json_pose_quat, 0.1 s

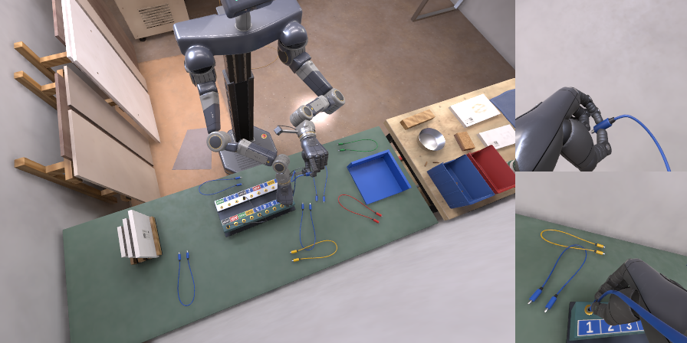R 682 15 990, 11 23 -97, 93 -38 2, 0, tips 14 37 125, 16 56 126, 7 43 71, -10 40 63, -21 39 57. L 688 39 1347, 81 -16 -57, -57 4 -82, 1, tips 18 -35 106, 19 -56 107, 6 -45 63, -10 -43 56, -22 -42 51. Base. Camera 875 -243 2131, -32 13 -94, 34 94 1
{"right": {"position": [0.682, 0.015, 0.990], "rotation": [0.065, -0.822, -0.555, -0.113], "gripper": 0.000, "thumb": [0.014, 0.037, 0.125], "index": [0.016, 0.056, 0.126], "middle": [0.007, 0.043, 0.071], "ring": [-0.010, 0.040, 0.063], "little": [-0.021, 0.039, 0.057]}, "left": {"position": [0.688, 0.039, 1.347], "rotation": [0.281, -0.586, 0.663, -0.371], "gripper": 0.001, "thumb": [0.018, -0.035, 0.106], "index": [0.019, -0.056, 0.107], "middle": [0.006, -0.045, 0.063], "ring": [-0.010, -0.043, 0.056], "little": [-0.022, -0.042, 0.051]}, "base": [0.000, 0.000, 0.000]}

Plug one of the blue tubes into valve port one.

{"right": {"position": [0.682, 0.018, 0.988], "thumb": [0.015, 0.041, 0.124], "index": [0.017, 0.053, 0.125], "middle": [0.007, 0.044, 0.071], "ring": [-0.010, 0.040, 0.064], "little": [-0.021, 0.040, 0.058]}, "left": {"gripper": 0.000, "thumb": [0.020, -0.050, 0.098], "index": [0.022, -0.041, 0.096], "ring": [-0.010, -0.044, 0.056]}}
